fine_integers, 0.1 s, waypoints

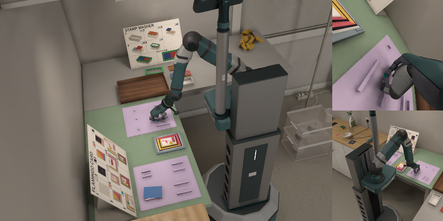R 227 465 0, 22 0 -98, 8 100 2, 2, tips 18 33 107, 18 58 108, 7 43 69. Base. Camera -1207 618 1360, 74 -11 -67, -22 -97 -9
22692,46481,43,1130,29197,135,218,1772,3322,10656,1834,5761,10797,673,4319,6897,0,0,0

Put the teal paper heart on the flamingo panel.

22692,46481,1543,1122,29202,136,0,1773,3551,10509,1840,5508,10633,668,4318,6884,70,0,8
